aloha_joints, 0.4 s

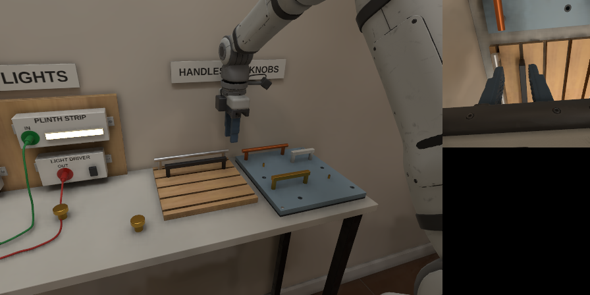R joints 13 32 89 0 58 -85, 631 -132 115, 2 -1 -100, -95 31 -2, 32. Torso joints 464. Camera 96 317 412, 71 -55 -43, -60 -80 3
[0.228, 0.556, 1.547, -0.001, 1.018, -1.482, 0.29, 0.464]

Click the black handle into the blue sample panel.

[0.140, 0.557, 1.531, 0.003, 1.047, -1.395, 0.29, 0.464]
